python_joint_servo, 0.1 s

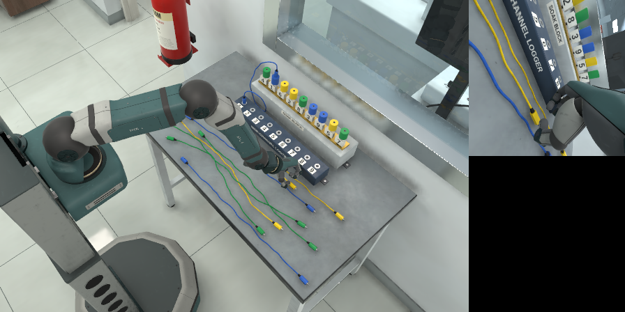R joints 28 74 85 -24 -40, 620 -305 829, 3 -45 -89, 100 6 0, 12, tips 17 28 106, 18 66 108, 7 44 74. Torso joints 801. Base. Camera -37 -758 2125, 37 43 -82, 75 -66 -1
arm.servo_j([0.483, 1.300, 1.475, -0.414, -0.699])
arm.gripper.move(0.012)
arm.move_thumb(0.017, 0.028, 0.106)
arm.move_index(0.018, 0.066, 0.108)
arm.move_middle(0.007, 0.044, 0.074)
torso.move(0.801)
base.move(0.000, 0.000, 0.000)

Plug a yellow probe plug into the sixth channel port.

arm.servo_j([0.484, 1.353, 1.429, -0.421, -0.700])
arm.move_thumb(0.017, 0.028, 0.107)
